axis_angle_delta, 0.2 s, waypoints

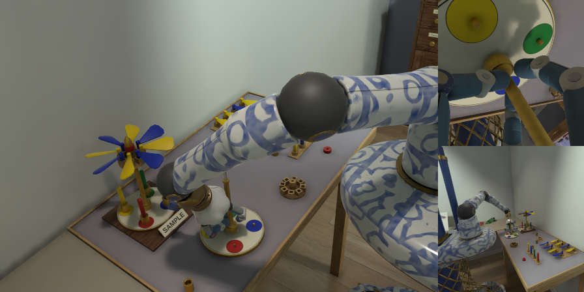R 400 279 42, 3 -52 -86, 5 -85 52, 16, tips 0 -10 136, 16 3 144, -17 13 147. Base. Camera -123 721 761, 62 -52 -59, -69 -71 -10

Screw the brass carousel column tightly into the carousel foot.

position: -0.1 0.2 2.8; rotation: 0.95 -0.24 0.20 0.2; gripper: 4.3; thumb: 0.0 -2.9 1.1; index: 0.7 0.9 0.2; middle: -0.6 0.2 0.0
base: 0.0 0.0 0.0
